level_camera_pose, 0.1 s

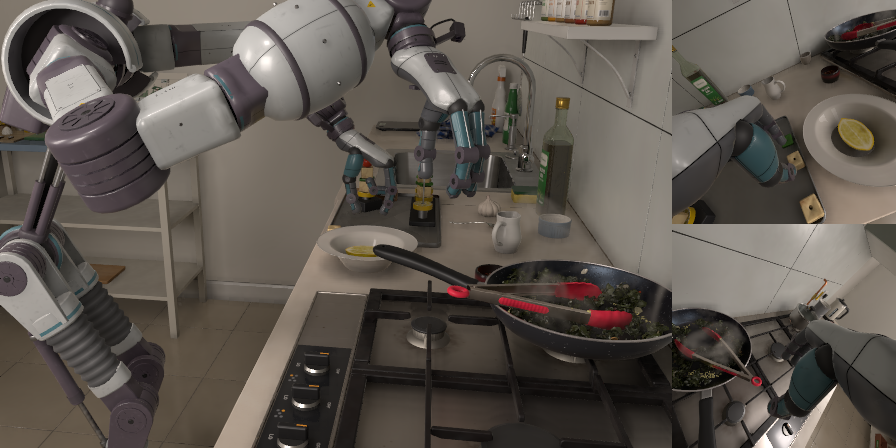R 148 211 845, -3 100 -2, 39 -1 -92, 76, tips 21 10 153, 30 106 155, 5 106 155. L 77 406 1334, -2 98 -19, -99 0 13, 23, tips 21 -28 153, 22 -87 155, 9 -55 93. Base. Camera 480, 0 32 95, 100 0 0
R537553461497600498539499408076t500500500i500500500m500500500 L519601584498598481401500513023t500500500i500500500m500500500 B500500500

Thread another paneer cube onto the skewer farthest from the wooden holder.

Ri500501500m500499500 L518603582498598482401500511022t500499500i500499500m500499500
